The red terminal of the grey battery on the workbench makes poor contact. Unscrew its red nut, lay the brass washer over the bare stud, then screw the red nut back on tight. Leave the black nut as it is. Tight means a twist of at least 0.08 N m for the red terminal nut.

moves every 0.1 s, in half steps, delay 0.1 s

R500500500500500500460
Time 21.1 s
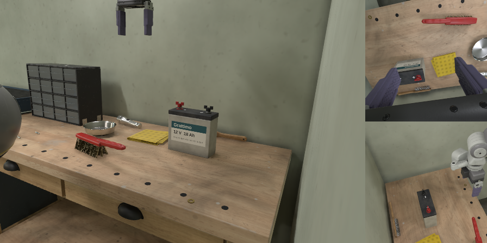C515 R459485463500600500411500546094e407386410

R508508507500512500460
R520520517500528500460
R538538533500542500500
R553554546500548500460
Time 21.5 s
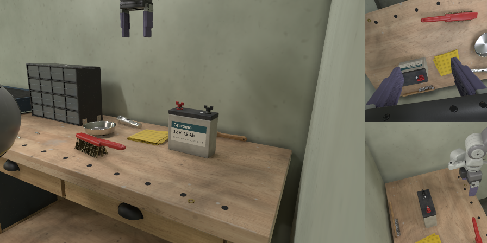C515 R461487464500600500417500555072e408387411

R564566555500550500474
R570572557501550498500
R571576561501550498500
R573576563501548498500
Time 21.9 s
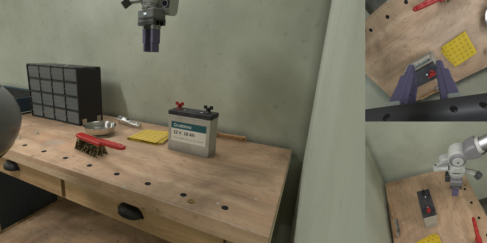C515 R473499474499600500438500579035e417399422

R573578563501548498500
R573580560500550497500
R568582556500550497500
R562582553503550497500
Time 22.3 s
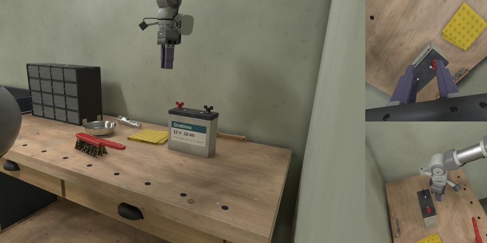C515 R486513485499600499466501594035e427418434

R552578547503550497500
R541574535503550497500
R529562525501550498500
R520550517501548498500
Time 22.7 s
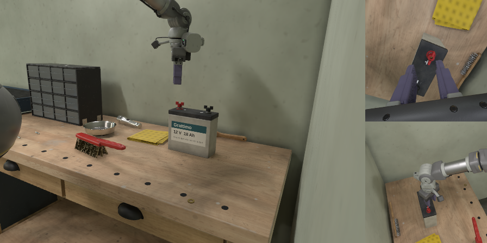C515 R495526493499600499493501600035e434441441

R512532510501538498500
hold
hold
hold
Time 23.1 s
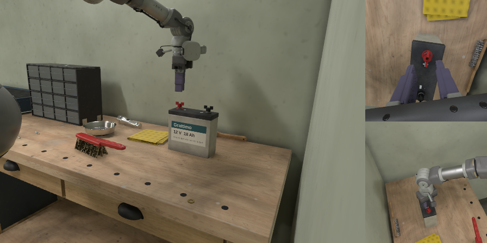C515 R497533495500600500517500598035e436452442

R501500498500500500500
hold
R500512500500498500500
R502532501500494500500
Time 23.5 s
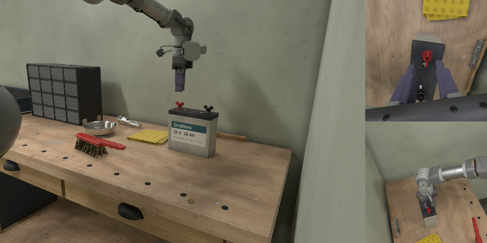C515 R497533495500600500517500598035e436452442

R502552501500490500500
R503564503500488500500
R502560501501488498500
R500550500501490498500
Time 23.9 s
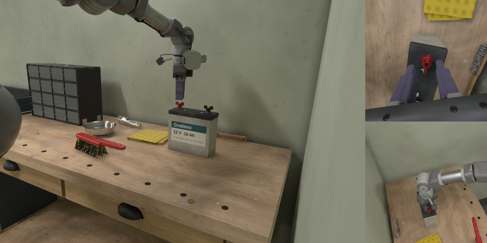C515 R498543495499600499511501599035e437459442

R500532500
hold
hold
R500498500500500500466
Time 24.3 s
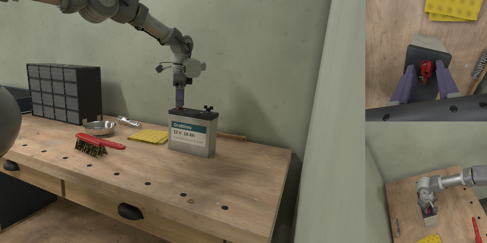C515 R498548495500600500508500600035e437465442

hold
hold
hold
hold
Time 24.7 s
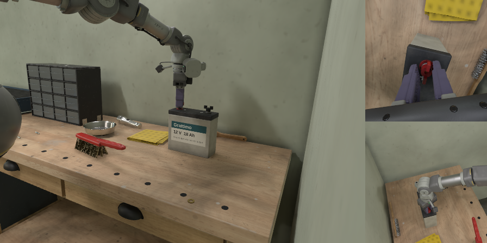C515 R498548495500600500508500600017e437465441

hold
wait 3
R498500499500494500500
R498500499500456500500
R498500499500414500500
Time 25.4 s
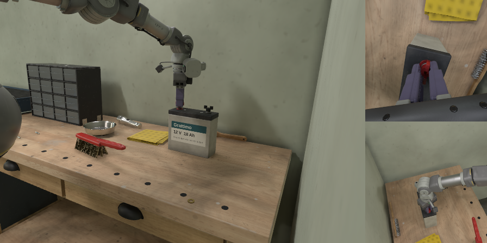C515 R498548495500600500507500600016e437465441

R498500499500382500500
R498498499500382500518
R498500499500418500500
R498500499500460500500
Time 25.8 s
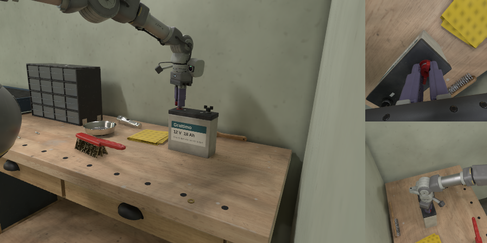C515 R498548495500600500448500586016e438465441

hold
hold
hold
hold
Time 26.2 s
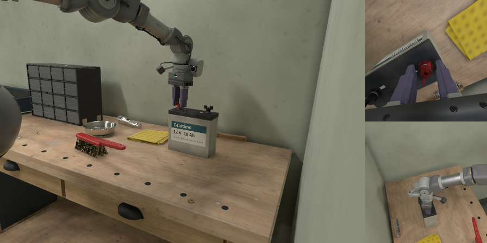C515 R498548495500600500434500575034e438465441

hold
R500496500
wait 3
R500482497
R500466497500506500500
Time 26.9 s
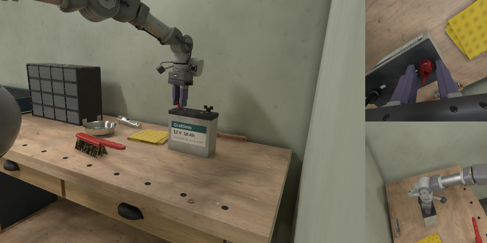C515 R498548495500600500434500575034e438465441

R498466499500536500500
R498482499500570500500
R498496499500594500500
R500500500500602500500
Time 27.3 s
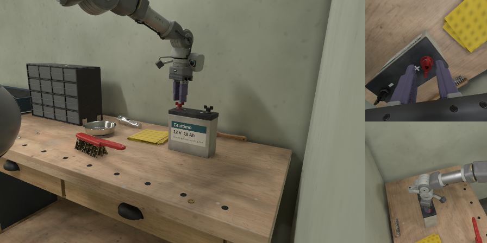C515 R498543495500600500444500583034e437460441

R497500500500602500500
R497500500500596500500
R494500498500566500500
R491502495
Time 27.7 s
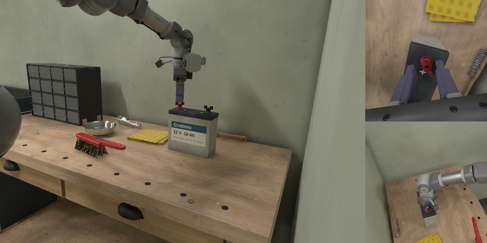C515 R498543495500600500512500599034e437460442

R492508493
R493512496
R479512497
R463506494
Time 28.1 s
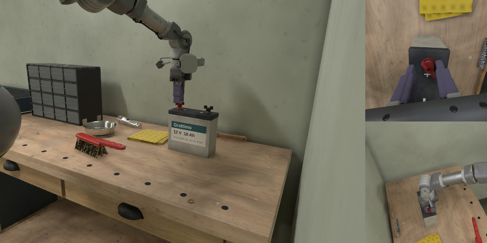C515 R496545495500600500526500597034e436458443

R458498485500500500500
R467496474
R489498467
R509500462
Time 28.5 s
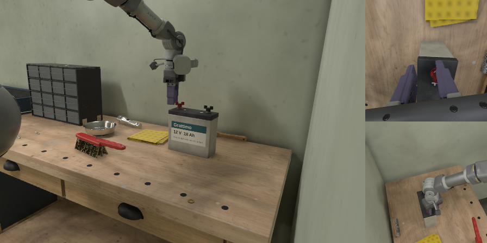C515 R490545492500600500526500597034e432448444

R528498464
R543498468
R554498483
R555500497
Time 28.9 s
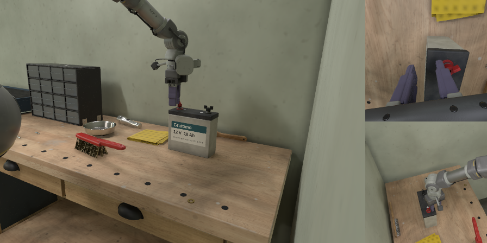C515 R494545486500600500526500597034e435446441

R546500514
R532500525
R512500532
R493500536
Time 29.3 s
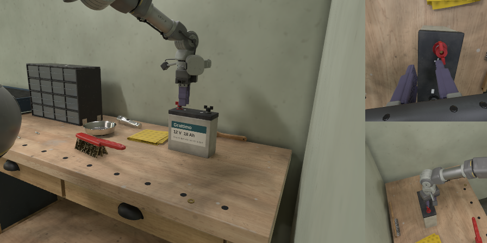C515 R502545487500600500526500597034e439458439

R472500536
R455500530
R447500518
R444498507
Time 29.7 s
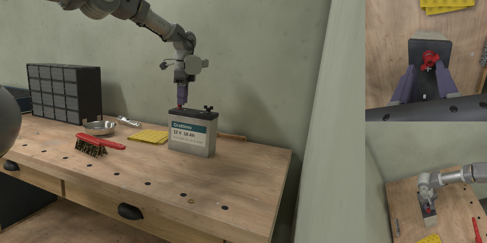C515 R499545493500600500526500597034e437461441

R452496488
R466496476
R485498466
R503498463
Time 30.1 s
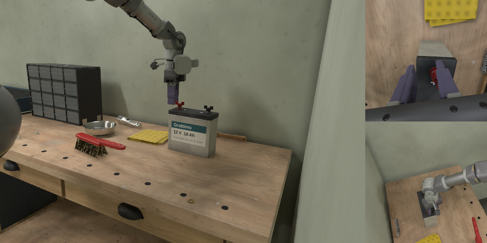C515 R491545493501600500526500597035e432448444

R524498463
R541498467
R554498480
R555500494
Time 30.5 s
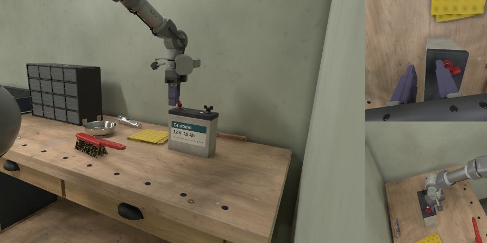C515 R493545487500600500526500597034e434446442

R547500509
R534500522
R515500531
R497500537
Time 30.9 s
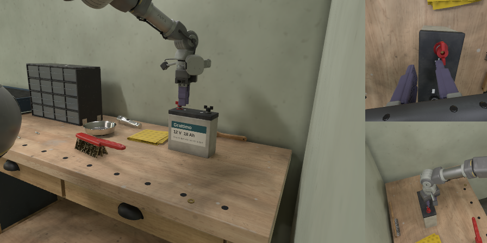C515 R502545487500600500526500597034e439457439

R476500537
R459500533
R448498521
R443498509
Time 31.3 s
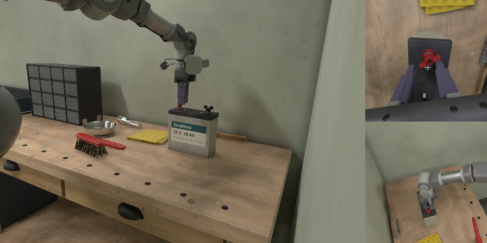C515 R500545493500600500526500597034e438462441

R450498491
R461498477
R483498467
R500498463
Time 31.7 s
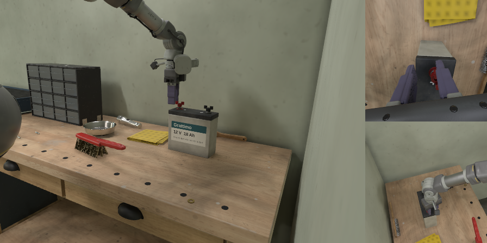C515 R491545493501600500526500597035e433449444

R521498463
R539498467
R552498476
R556498490
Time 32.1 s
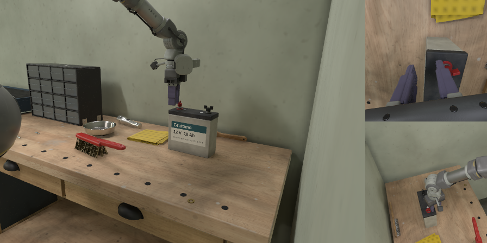C515 R493545487500600500526500597035e434445442

R550500506
R537500521
R516500530
R498500536
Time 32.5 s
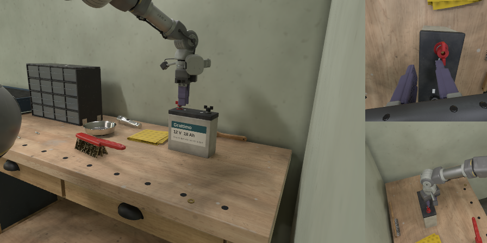C515 R502545487500600500526500597034e439457439

R479500537
R463500534
R449500522
R444498510
